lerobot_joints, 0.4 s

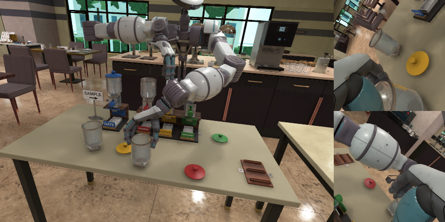R joints 111 46 -84 131 54 -75 63, 610 -27 1105, 10 0 -100, 90 42 9, 108, tips 22 -6 154, 30 121 155, 6 122 154. L joints 95 16 -81 56 99 -48 -71, 914 -69 876, 35 -3 -94, 6 100 -1, 79, tips 21 -9 153, 30 -109 155, 6 -109 155. Torso joints 482. Base. Camera 1546 116 1316, -91 -13 -41, -16 98 6
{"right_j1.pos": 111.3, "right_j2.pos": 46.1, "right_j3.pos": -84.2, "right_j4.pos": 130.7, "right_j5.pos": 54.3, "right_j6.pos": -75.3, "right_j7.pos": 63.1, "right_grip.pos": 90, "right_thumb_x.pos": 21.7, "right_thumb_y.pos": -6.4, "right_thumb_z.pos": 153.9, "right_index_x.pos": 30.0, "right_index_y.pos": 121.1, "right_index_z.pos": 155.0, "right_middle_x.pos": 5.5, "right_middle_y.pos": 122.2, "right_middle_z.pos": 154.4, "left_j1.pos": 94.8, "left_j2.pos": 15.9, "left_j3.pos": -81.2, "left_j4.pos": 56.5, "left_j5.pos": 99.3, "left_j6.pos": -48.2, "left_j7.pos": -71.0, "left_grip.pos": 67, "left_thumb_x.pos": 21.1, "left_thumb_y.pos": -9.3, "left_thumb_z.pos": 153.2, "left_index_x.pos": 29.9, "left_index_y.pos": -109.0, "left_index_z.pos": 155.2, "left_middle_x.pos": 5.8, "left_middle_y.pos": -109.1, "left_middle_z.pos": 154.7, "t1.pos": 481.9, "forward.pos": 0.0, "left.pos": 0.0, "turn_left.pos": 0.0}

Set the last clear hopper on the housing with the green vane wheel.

{"right_j1.pos": 111.7, "right_j2.pos": 56.3, "right_j3.pos": -83.2, "right_j4.pos": 121.9, "right_j5.pos": 68.8, "right_j6.pos": -57.2, "right_j7.pos": 28.2, "right_grip.pos": 90, "right_thumb_x.pos": 21.7, "right_thumb_y.pos": -4.9, "right_thumb_z.pos": 153.5, "right_index_x.pos": 30.0, "right_index_y.pos": 122.3, "right_index_z.pos": 155.0, "right_middle_x.pos": 5.5, "right_middle_y.pos": 121.7, "right_middle_z.pos": 154.4, "left_j1.pos": 96.8, "left_j2.pos": 17.2, "left_j3.pos": -80.9, "left_j4.pos": 59.3, "left_j5.pos": 100.0, "left_j6.pos": -50.7, "left_j7.pos": -69.9, "left_grip.pos": 54, "left_thumb_x.pos": 21.3, "left_thumb_y.pos": -26.3, "left_thumb_z.pos": 152.3, "left_index_x.pos": 29.6, "left_index_y.pos": -101.9, "left_index_z.pos": 155.2, "left_middle_x.pos": 5.6, "left_middle_y.pos": -99.3, "left_middle_z.pos": 153.8, "t1.pos": 482.4, "forward.pos": 0.0, "left.pos": 0.0, "turn_left.pos": 0.0}
